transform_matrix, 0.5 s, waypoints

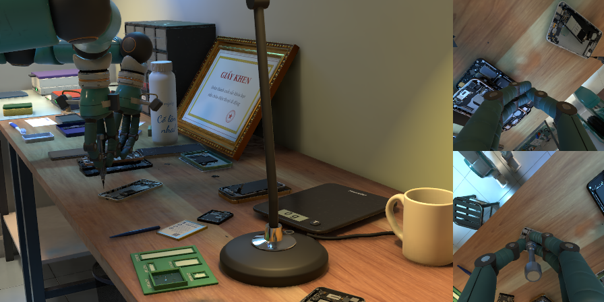R 474 -75 75, 0 -1 -100, 62 79 0, 4, tips 0 -11 144, 12 10 146, -12 11 146. L 552 70 52, -28 -13 -95, -70 -65 29, 0, tips 0 5 145, 12 -3 147, -12 -5 146. Base. Camera 172 -1256 391, 43 87 -25, 90 -45 -2
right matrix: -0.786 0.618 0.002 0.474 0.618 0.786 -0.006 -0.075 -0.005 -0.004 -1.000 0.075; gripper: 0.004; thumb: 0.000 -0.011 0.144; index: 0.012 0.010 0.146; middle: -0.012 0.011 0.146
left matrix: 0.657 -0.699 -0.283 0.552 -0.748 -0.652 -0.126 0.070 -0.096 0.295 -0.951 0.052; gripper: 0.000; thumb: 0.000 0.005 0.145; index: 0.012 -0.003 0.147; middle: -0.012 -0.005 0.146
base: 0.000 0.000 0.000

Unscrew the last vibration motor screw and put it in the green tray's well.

right matrix: 0.137 0.991 -0.001 0.474 0.991 -0.137 -0.004 -0.072 -0.004 0.000 -1.000 0.076; gripper: 0.000; thumb: 0.000 0.010 0.132; index: 0.012 -0.004 0.140; middle: -0.012 -0.007 0.138
left matrix: 0.659 -0.696 -0.284 0.552 -0.745 -0.655 -0.122 0.070 -0.101 0.293 -0.951 0.052; thumb: 0.000 0.003 0.144; index: 0.012 -0.001 0.146; middle: -0.012 -0.004 0.145
base: 0.001 0.000 0.000
